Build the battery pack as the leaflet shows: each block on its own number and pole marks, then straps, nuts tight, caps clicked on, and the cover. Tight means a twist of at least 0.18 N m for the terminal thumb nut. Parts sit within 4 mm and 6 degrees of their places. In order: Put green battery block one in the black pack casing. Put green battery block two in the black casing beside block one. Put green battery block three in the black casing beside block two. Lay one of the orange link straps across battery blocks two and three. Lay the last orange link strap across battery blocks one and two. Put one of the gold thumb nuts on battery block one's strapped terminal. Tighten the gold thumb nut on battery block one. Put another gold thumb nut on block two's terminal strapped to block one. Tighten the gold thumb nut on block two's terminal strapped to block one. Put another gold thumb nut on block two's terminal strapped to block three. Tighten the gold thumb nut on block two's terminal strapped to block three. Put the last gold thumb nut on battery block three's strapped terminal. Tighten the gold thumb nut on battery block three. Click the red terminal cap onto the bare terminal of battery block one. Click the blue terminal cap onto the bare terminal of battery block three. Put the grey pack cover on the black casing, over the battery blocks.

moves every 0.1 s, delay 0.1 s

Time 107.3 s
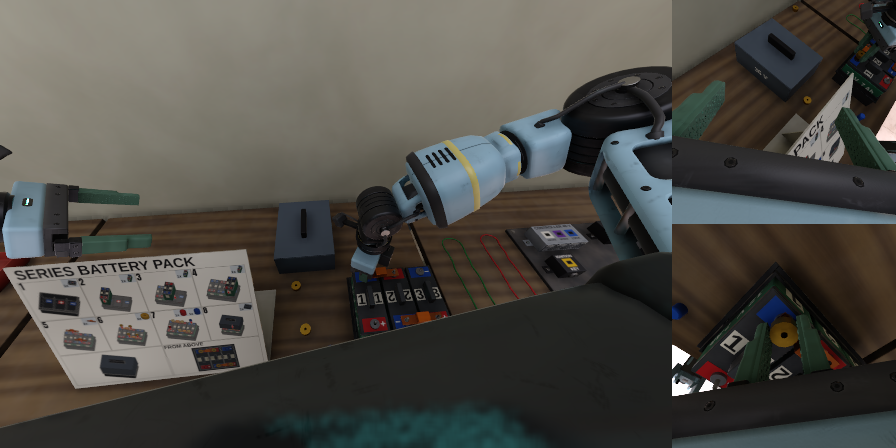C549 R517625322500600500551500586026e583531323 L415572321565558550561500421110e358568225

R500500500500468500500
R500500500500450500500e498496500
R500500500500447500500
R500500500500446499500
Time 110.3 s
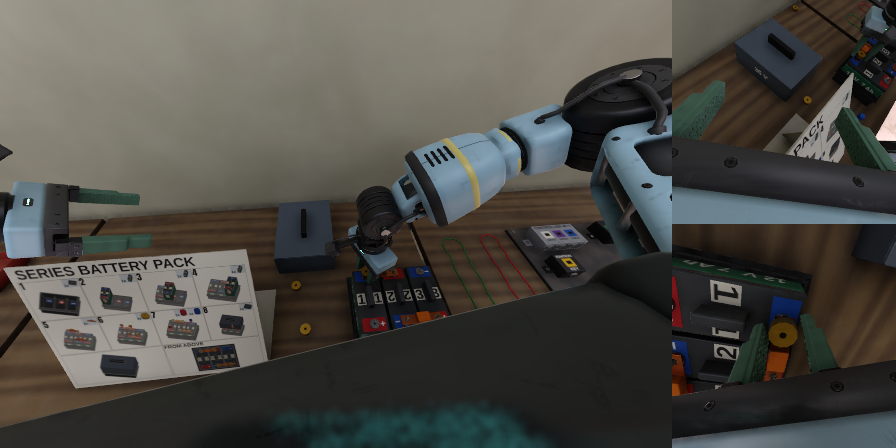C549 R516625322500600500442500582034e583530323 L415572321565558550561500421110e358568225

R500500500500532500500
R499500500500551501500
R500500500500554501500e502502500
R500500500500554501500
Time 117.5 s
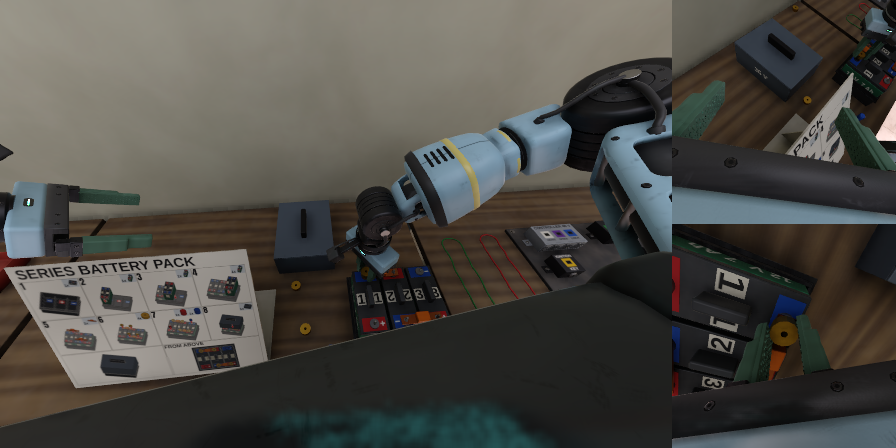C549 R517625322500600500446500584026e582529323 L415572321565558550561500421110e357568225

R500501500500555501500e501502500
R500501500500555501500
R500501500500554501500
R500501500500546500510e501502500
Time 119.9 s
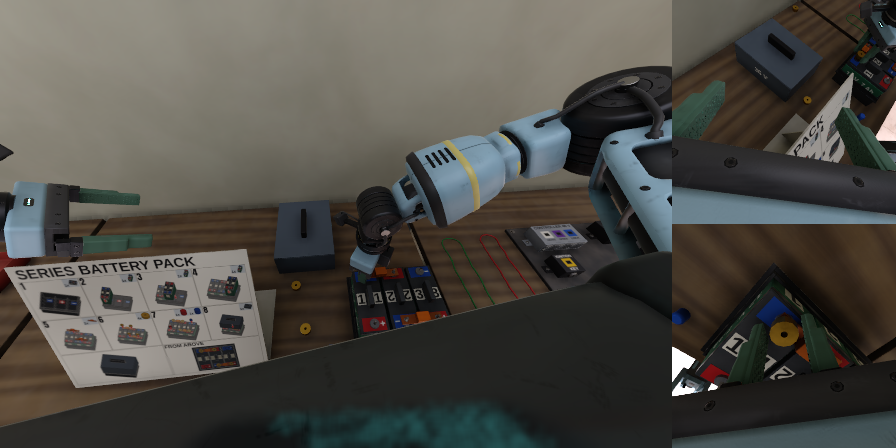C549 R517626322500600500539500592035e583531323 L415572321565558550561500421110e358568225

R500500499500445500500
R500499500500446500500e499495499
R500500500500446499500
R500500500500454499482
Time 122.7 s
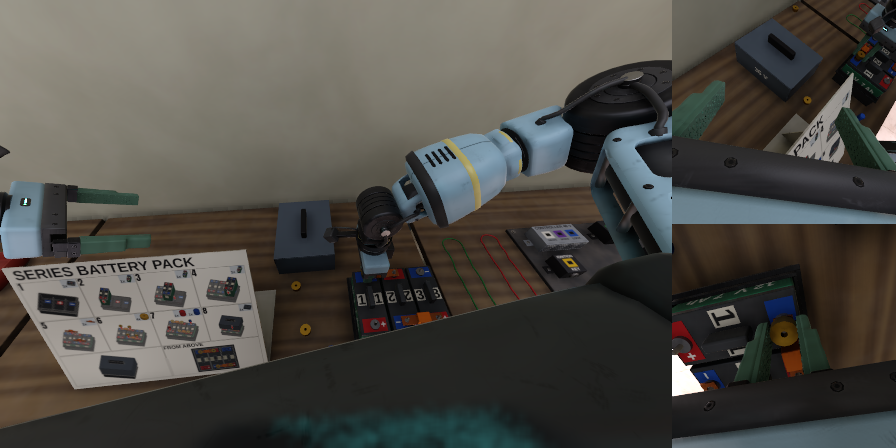C549 R517625321500600500491500600025e583530323 L415571320565558550561500421110e357568224

R500500500500523501500e500499499
R500500500500545501500
R500500500500553501500
R500500500500546500510
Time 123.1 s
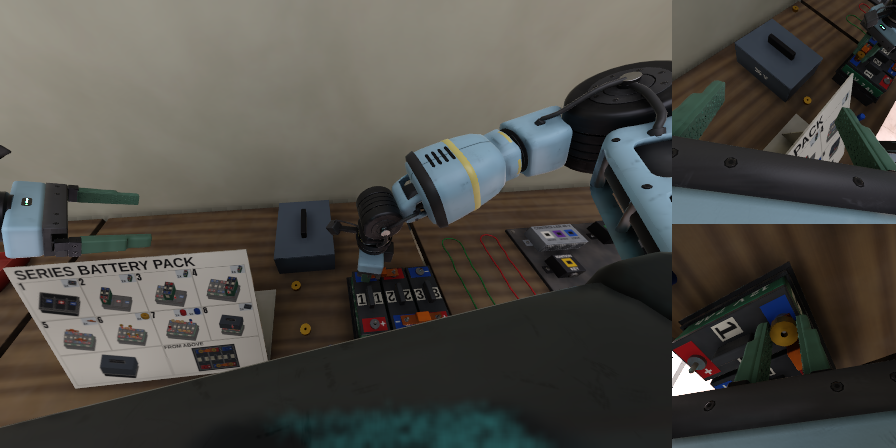C549 R517625322500600500515500599025e583530323 L415572321565557550561500421110e358568225

R500500500500509500509e499499500
R500500500500469500500
R500500500500449500500
R500500499500446500500e498496500
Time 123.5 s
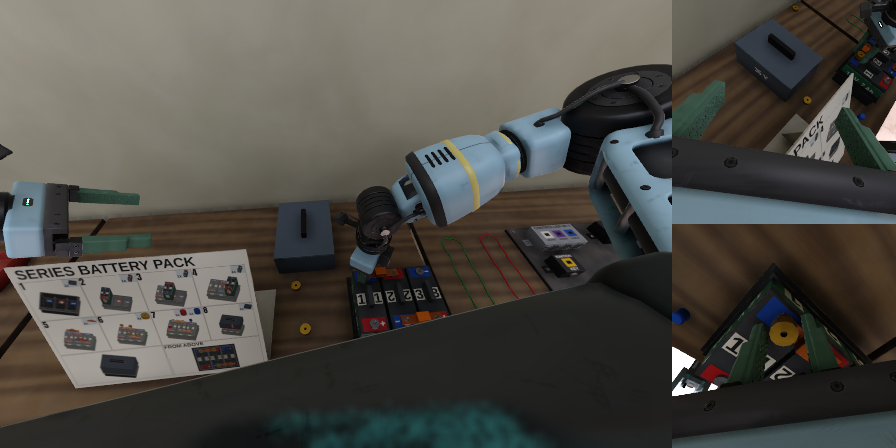C549 R517625322500600500548500588034e583531323 L415572321565558550561500421110e358568225

R500500500500446500500
R500500500500446499500
R500500500500447499500e497497500
R500500500500454500482
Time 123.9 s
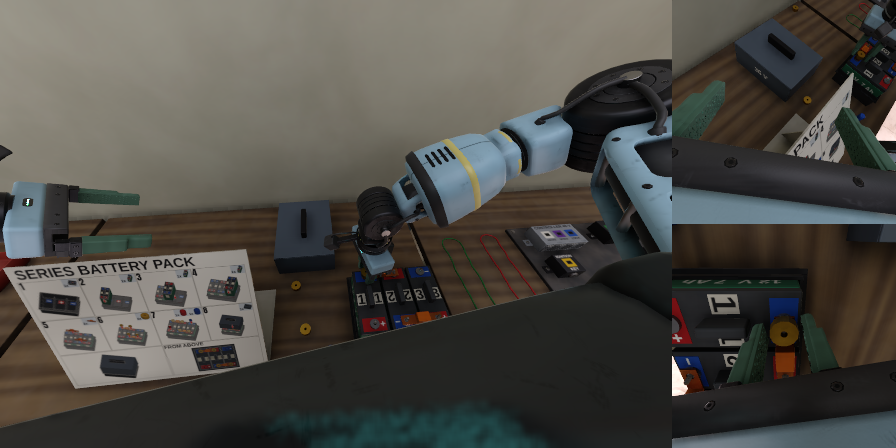C549 R517625322500600500460500592034e583530323 L415572321565558550561500421110e358568225

R500500500500491500500
R500500500500531500500e500501500
R500500500500551500500
R500500500500554501500
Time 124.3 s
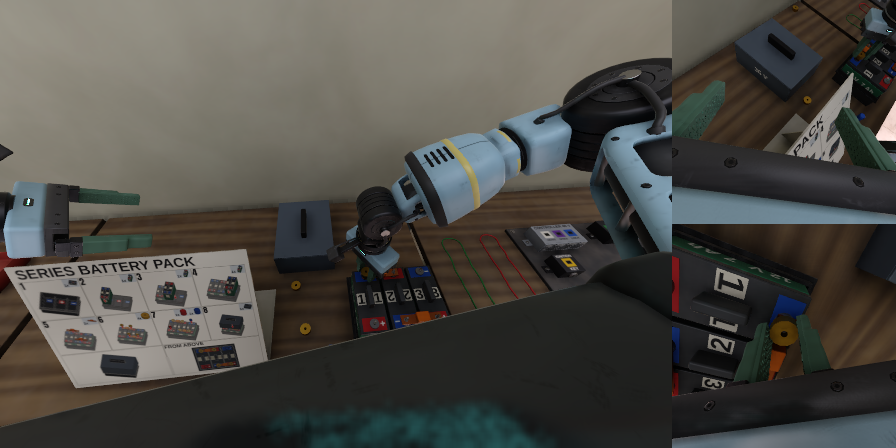C549 R517626322500600500446500584026e582530323 L415572321565558550561500421110e357568225

R500500500500554501500e502501500
R500500500500554501500
R500500500500554500500
R500500500500547500510
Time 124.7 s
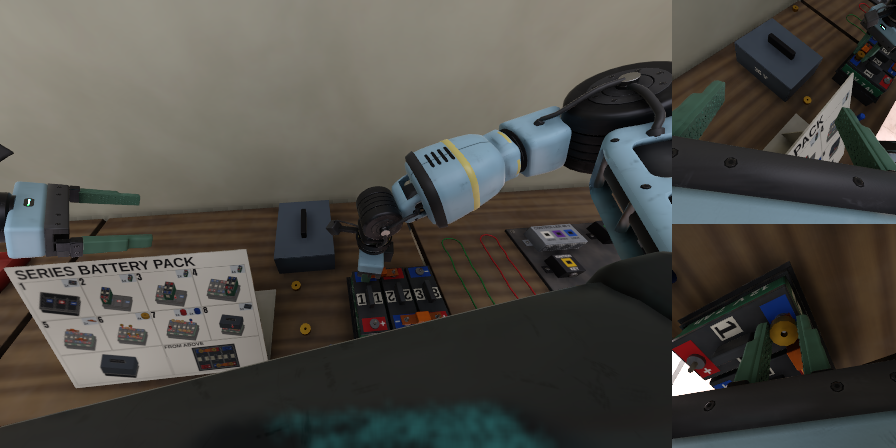C549 R517626322500600500524500597026e583531323 L415572321565558550561500421110e358568225

R500500500500509500508e499498500
R500500500500468500500
R499499500500449500500
R500500500500446500500e498497500
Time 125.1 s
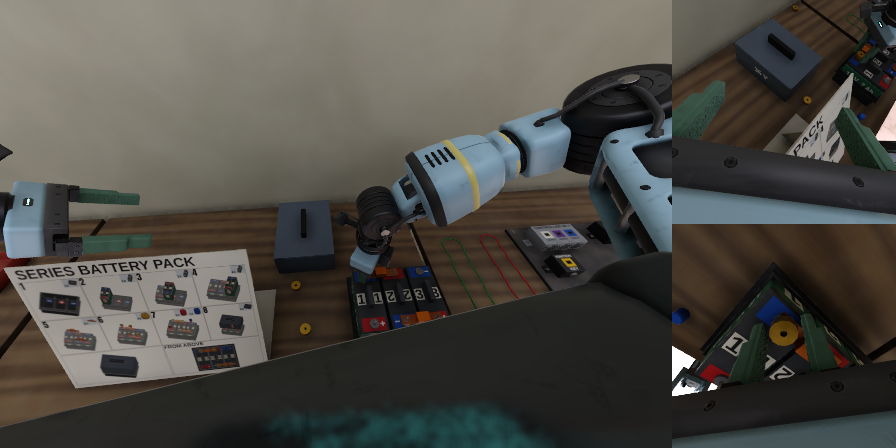C549 R517626322500600500548500588034e583531323 L415572321565558550561500421110e357568225

R500500500500446499500
R500500500500446499500
R500500500500446500500e499497500
R500500500500453500466
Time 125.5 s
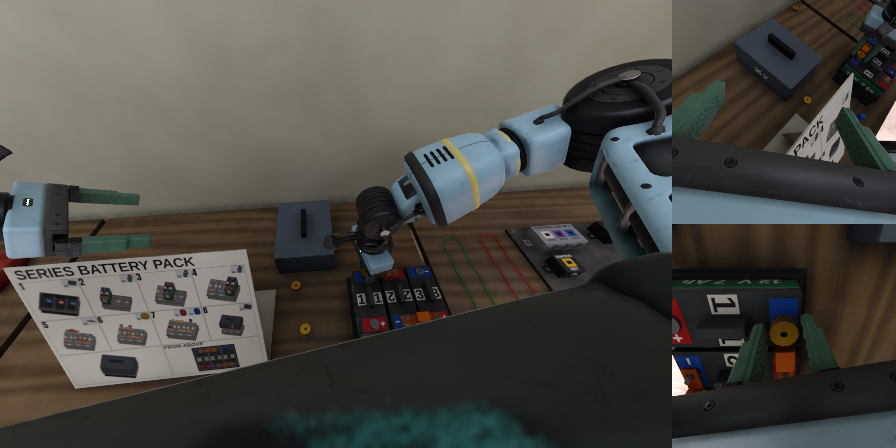C549 R517625322500600500460500592034e582530323 L415572321565558550561500421110e358568225

R500500500500488500500
R500499500500525500500
R500500500500542500500e500500500
R500500500500545501500
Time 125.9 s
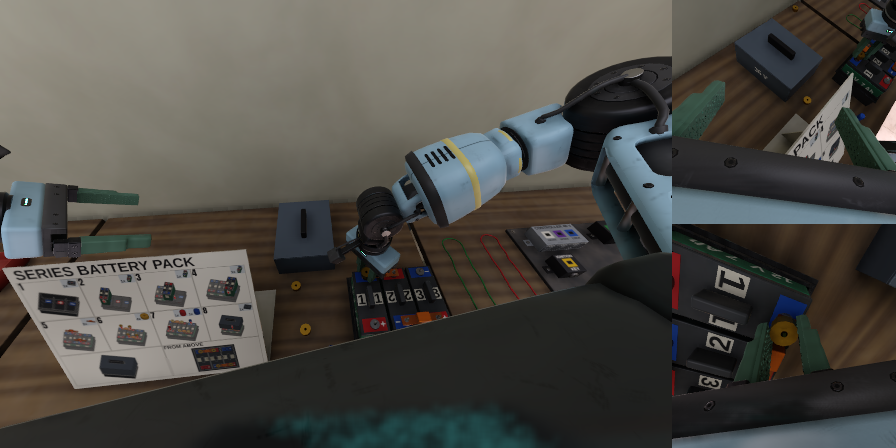C549 R517625321500600500436500577026e582530323 L415572320565558550561500421110e357568225

R500500500500545501500
R500499500500542501500
R500499500500527500500e499499500
R500500500500511500500
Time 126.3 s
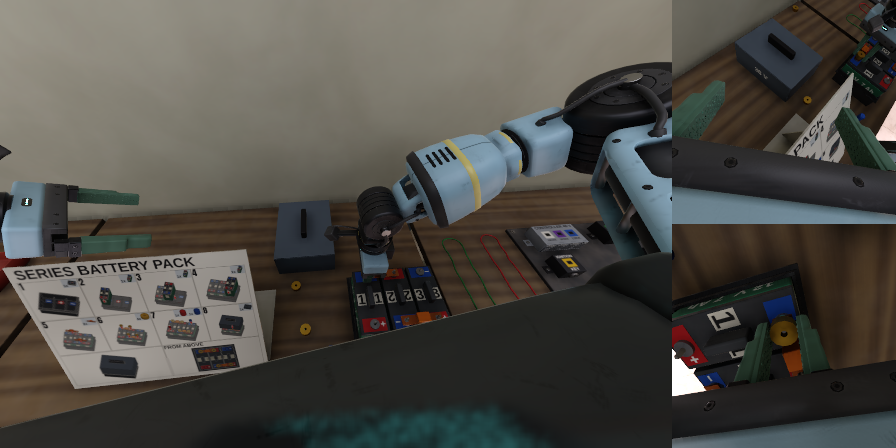C549 R517625321500600500503500600026e583531323 L415572321565558550561500421110e357568225

hold
hold
R500500500501521500500
R500500500501538500500
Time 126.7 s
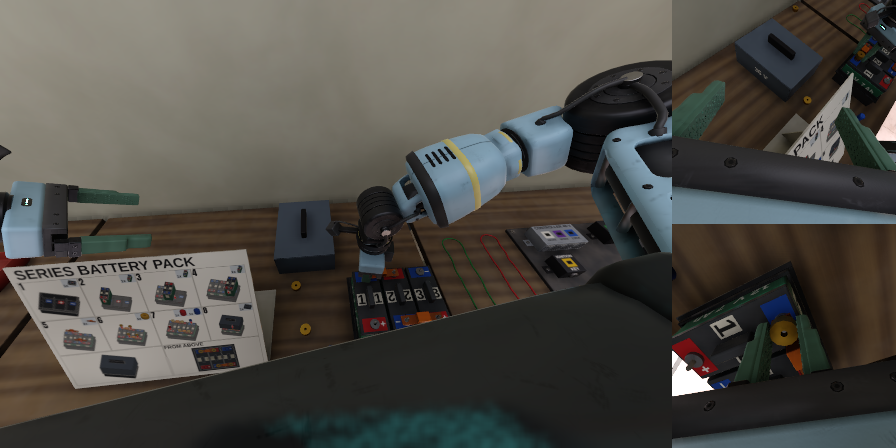C549 R517625322500600500512500599025e583530323 L415572321565558550561500421110e358568225

R500500500500529500500
hold
R500500500500502500500
hold
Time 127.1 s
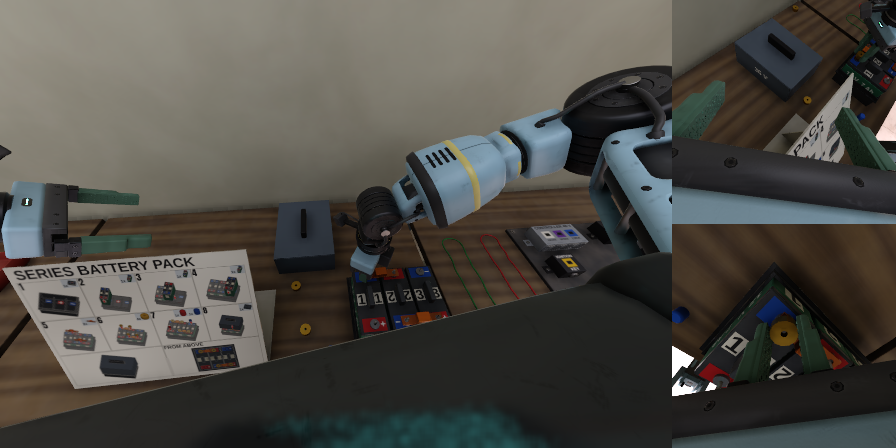C549 R517625321500600500547500588026e583531323 L415572321565558550561500421110e357568225

R500500500500501500510
R500500500500501500508
hold
hold
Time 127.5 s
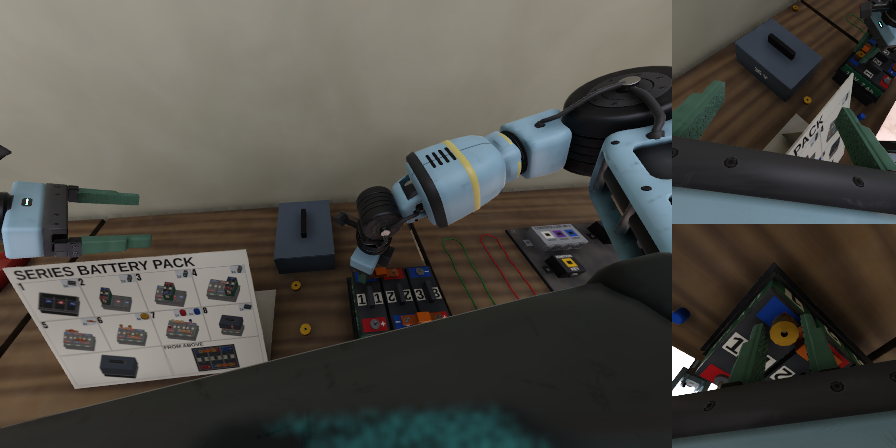C549 R517625322500600500548500588034e584531323 L415572321565558550561500421110e358568225

R500497500
R500483500e503487497
R501470503501500501504e508480493
R506471521503505505500e522485489
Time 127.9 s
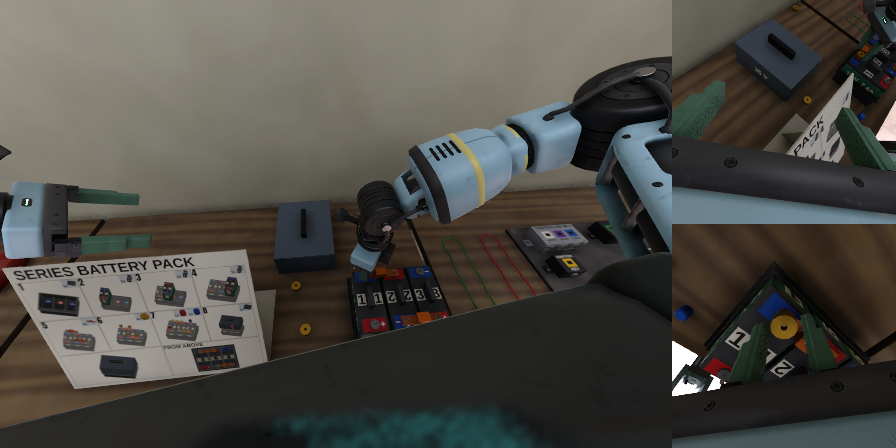C549 R517620322500600500548500588034e584529322 L415572321565558550561500421110e358568225

R512479540505511509507
R515487551506513511500
R515491554508513511505
R516497553509513510500
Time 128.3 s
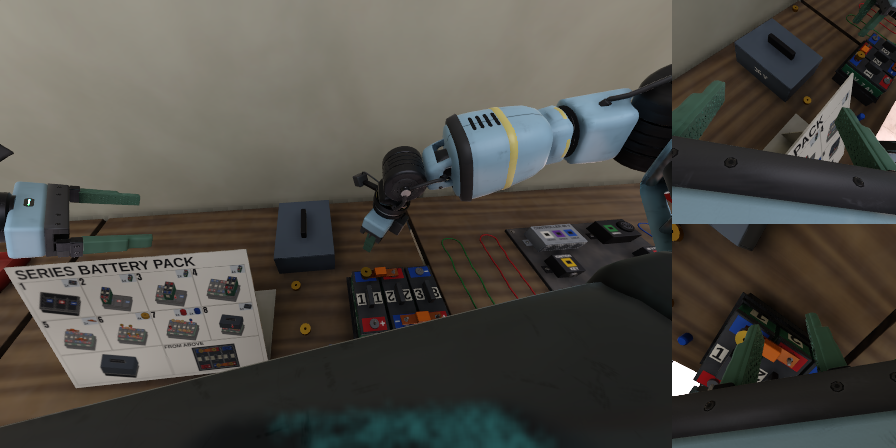C549 R521612340487599509561500579048e595526317 L415572321565558550561500421110e357568225

R516501553509513509506e515508494
R516506554509513509500e509510497
R516511554510513509505e507514498
R516515553511514509500e503516500
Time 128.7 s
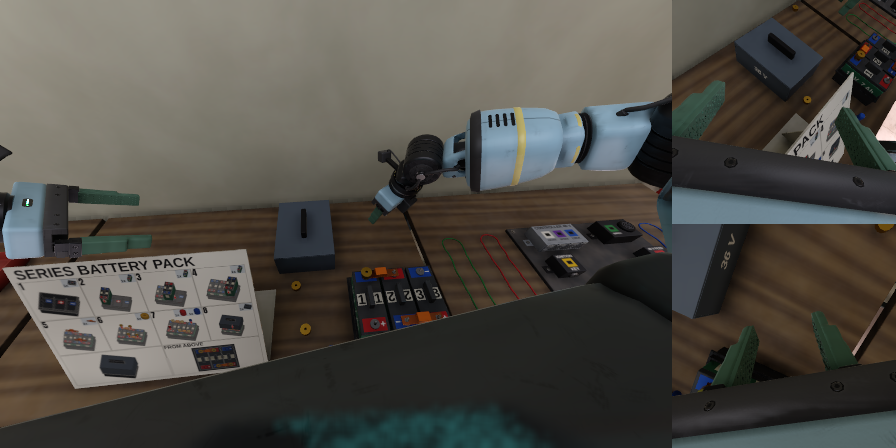C549 R529614363478594525575500566059e603531314 L415572321565558550561500421110e358568225

R516520550511514508500
R516524548511513507500
R515526548512513507500
R514529546513514506500
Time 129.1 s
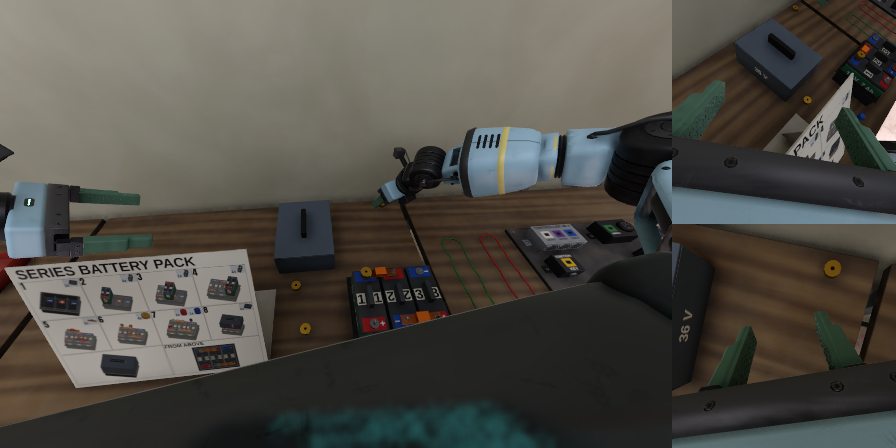C549 R536623385474586545587500549059e603539315 L415572321565558550561500421110e358568225

R513531544512514505500
R512533541512513505500
R510535537511511504500
R505533527507507502500e478533505
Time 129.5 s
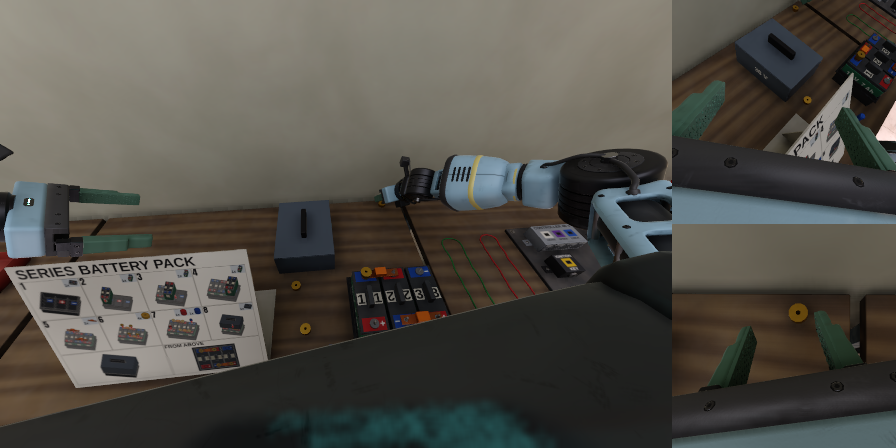C549 R542637404479574564595500531059e597553318 L415572321565558550561500421110e358568225

R500527517504503501500e479523505
R498516508
hold
R499501500
